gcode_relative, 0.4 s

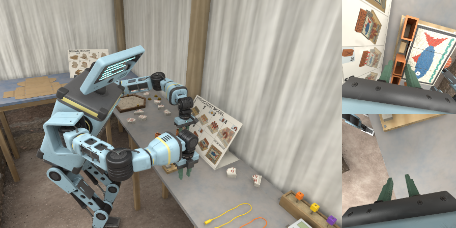R 589 -255 954, 0 0 -100, 82 57 -1, 33. L 571 64 971, 1 0 -100, -82 -57 -1, 33. Base. Camera 568 -1082 1738, -6 87 -48, 100 9 4

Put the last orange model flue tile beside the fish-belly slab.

T2 G91 G1 X-5.3 Y2.4 Z26.6 A0.0 B0.0 C1.0 S38.2
